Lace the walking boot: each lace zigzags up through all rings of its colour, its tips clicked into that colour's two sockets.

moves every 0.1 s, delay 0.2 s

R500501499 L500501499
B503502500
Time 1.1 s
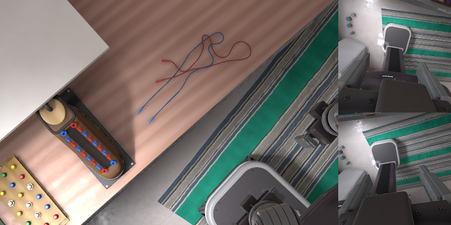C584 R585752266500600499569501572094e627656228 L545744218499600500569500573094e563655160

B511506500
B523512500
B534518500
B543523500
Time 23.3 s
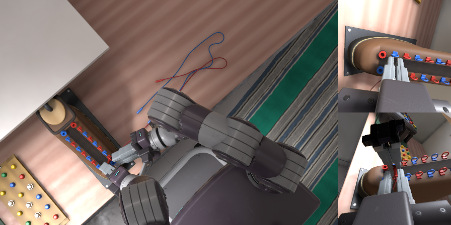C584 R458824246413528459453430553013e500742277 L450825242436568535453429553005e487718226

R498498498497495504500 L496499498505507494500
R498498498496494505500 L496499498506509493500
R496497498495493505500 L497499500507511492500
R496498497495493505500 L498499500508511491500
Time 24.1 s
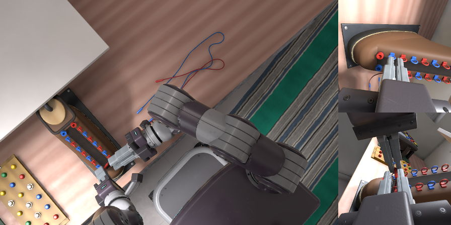C584 R455821242418512444453430553013e500747280 L447822239461570560453429552005e467714209

R491501495 L499501502
R493502497
R497502500
hold
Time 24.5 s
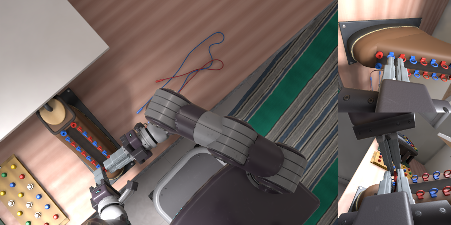C584 R452821240419510442453430554013e498748277 L446822239467569565453428552005e463715205

hold
R500501501500500500487
hold
hold
hold
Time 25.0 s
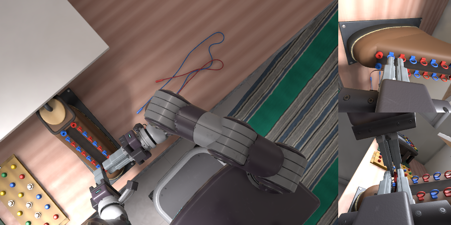C584 R452821240419510442453430554006e498748277 L446822239467569565453429552005e463715205

hold
hold
L500501503500500500510
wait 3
R499501502500500499500
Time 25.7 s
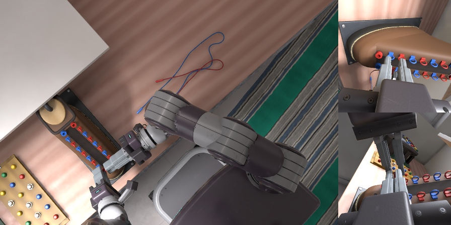C584 R452821239419510442453430553006e498748277 L446822239467569565453428552015e463715205

R499501503501502498500 L499502502
R499501503503504497500 L498501502
R498501504505507495500 L496501502500501499500
R497501505506510492500 L494501502
R497501505507512491500 L493501502500501499500
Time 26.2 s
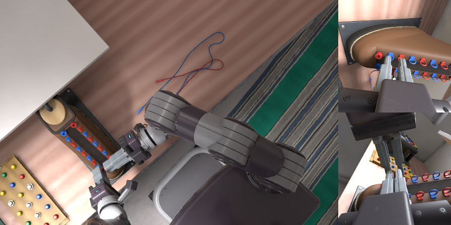C584 R452821240418513445453430553006e498746276 L446822239467569565453428552015e463715205

R496501506508512491500 L492500502501501499500
R496501507508512491500 L491500503501501499500
R496501508507511492500 L491500504500501499500
R496500508505508494500 L492501504500501499500
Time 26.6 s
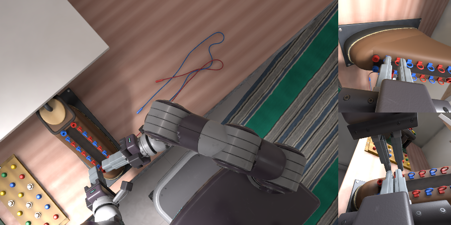C584 R450820242412530463453430553006e498734266 L442821239469568566453429552015e460714202

R496501508503505496500 L493502504
R495505507 L495505507
R494507505500501499500 L498507509
R496505503 L500506507
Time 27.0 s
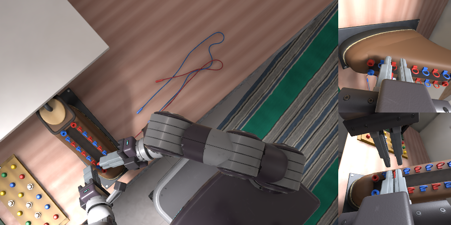C584 R449820244412539474453430553006e499730263 L439821240471569567453429552015e459714202

hold
hold
hold
hold
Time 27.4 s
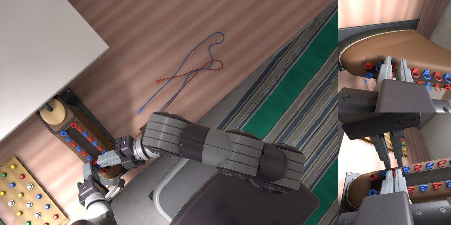C584 R447822245412540475453430554006e498731262 L438823242471569567453429552015e458716203

R499502502
R496502500499499501500 L500503503
R494502498498497502500 L500503504
R493502498498497503500 L500503505
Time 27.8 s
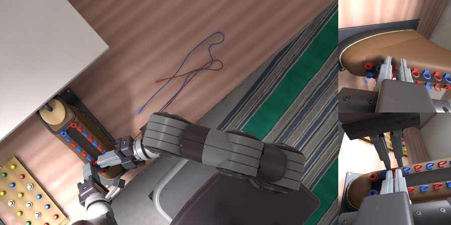C584 R447822244412540474453430554006e498731262 L438823242471569567453429552015e458716204

R494502498498497503500 L500503504
R496502499 L501503503500501500500
hold
hold
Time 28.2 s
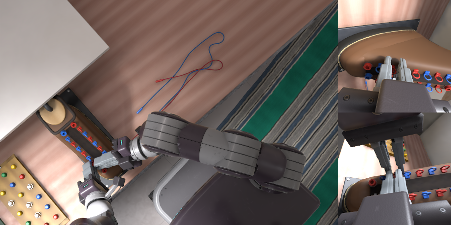C584 R444822243412536470453430554006e497734263 L438824243471568567453429553015e458717204

hold
hold
L500501502499500500484
hold
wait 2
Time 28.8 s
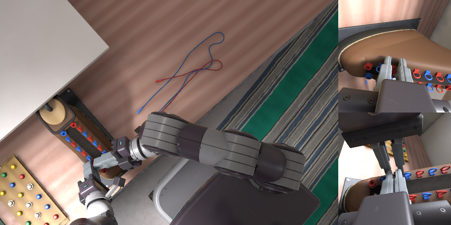C584 R444822243412536470453430554006e497734263 L438824243471569567453429553013e458716204

hold
hold
R500502502500500500510
hold
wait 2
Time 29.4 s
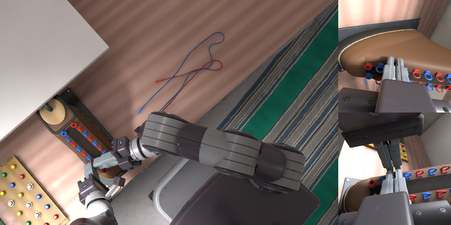C584 R444822243412536470453430554016e497734263 L438824243471569567453429553005e458716204

R501500501 L498502501
R503498500 L495503499
R505495498 L493502496
R506494497 L491501494
R504494496499499501500 L493499493499499500500
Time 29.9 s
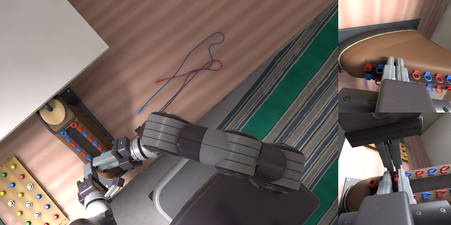C584 R445822243412536470453430554016e497733263 L437824242471569567453429553005e457717204

R501493495498497502500 L497494493498497502500
R497494495497495504500 L501490494497495503500
R494495495496495504500 L505489495496495504500
R492498495497496503500 L504492497497496503500
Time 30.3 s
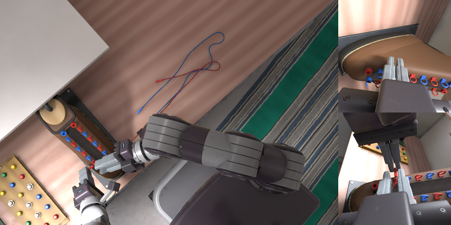C584 R446818240412534467453430553016e498731262 L435822238468570565453429553005e458713200

R490502496 L502497499
R491504497
hold
hold
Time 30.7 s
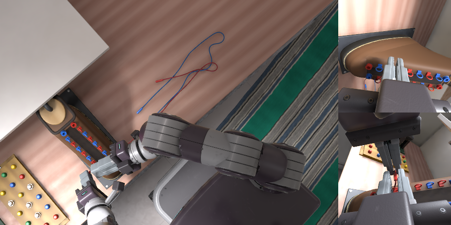C584 R443817237412529462454430554016e497733262 L436818236463570561453429553005e462710200

hold
hold
R499501502500500500484
hold
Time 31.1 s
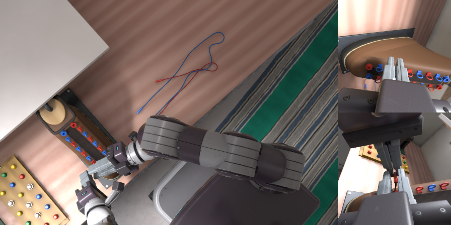C584 R442817237412529462454430554016e497733261 L436819236463570561453429553005e462710200

hold
R500501502
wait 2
L500502502499500500510
hold
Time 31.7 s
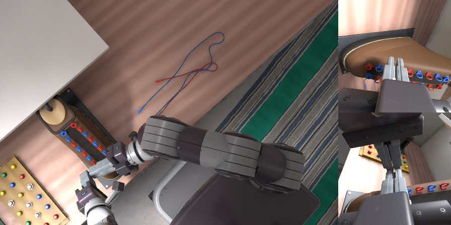C584 R442817237412529462453430554006e497733261 L436818236463570561453429553005e462710200

hold
hold
R503501504499499501500 L501500504499499502500
R508501507497496503500 L505499506498496503500
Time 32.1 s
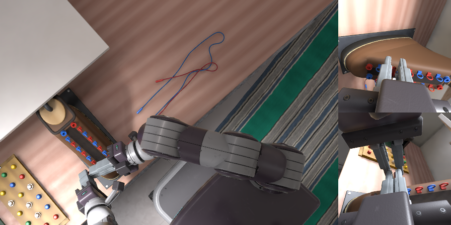C584 R442817237412529462454429554006e497733261 L436819236463571561453430553015e462710201

R514500513495493505500 L510497510495493505500
R520498519493490507500 L514495515493490508500
R524498523492488509500 L516494518491488510500
R526498525492487510500 L516494519491488510500
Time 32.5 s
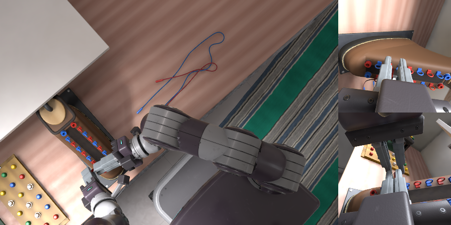C584 R446816240414523455453430554006e498735267 L439817239455571554453430553015e468709205

R522500524492488509500 L513496517492489509500
R515502522494491506500 L509498515494491507500
R507505520497495504500 L503501512497494504500
R499508518 L498504509
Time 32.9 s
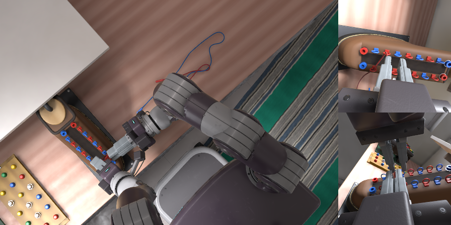C584 R457816251422504438453430554006e505746288 L447815247437569536453430554015e486708219

R494509516 L496506507
R491509513 L495506507
R491507509 L496505506
R492504505 L497504505
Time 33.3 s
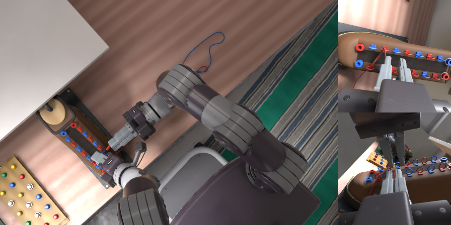C584 R455818257423503436453429553006e507750291 L445816250436568534453429553015e487710222

R492501500 L499504505
R492500495 L500503504
R493499493 L500502504
R494498492 L500502503
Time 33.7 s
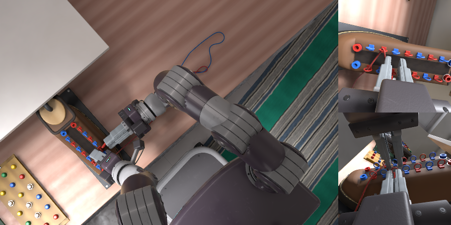C584 R451819257423503436453429553006e505751290 L444817251436568534453429553015e486711223

R496499494 L500502503
hold
hold
hold
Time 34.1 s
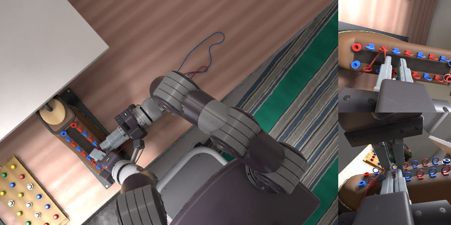C584 R450818254423503436453429553006e504750288 L444818252436568534453429553015e486712224

L500501502499500500484
hold
hold
R500502501
hold
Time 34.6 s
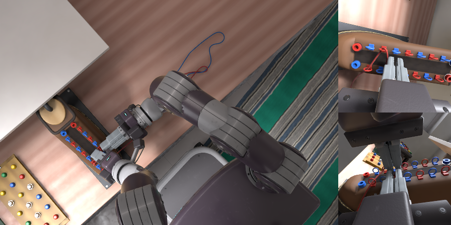C584 R450818254423503437454429554006e504750288 L444818252436569534453430553005e486712224

hold
R500502501500499499510
hold
R499501502500500500500
hold
R501500501 L500501500500499501500
R503498500 L499500498498496503500
